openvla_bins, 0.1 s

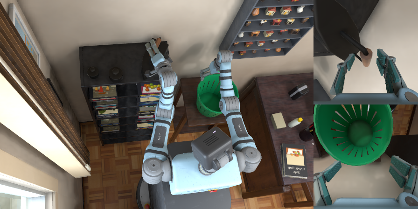R 317 -158 1717, -9 35 93, -99 9 -13, 120. L -10 -255 1397, -25 -65 71, -53 -52 -67, 60. Camera 2647, 9 -35 -93

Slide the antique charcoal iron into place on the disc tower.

128 128 128 128 128 128 255 127 126 130 128 127 127 128
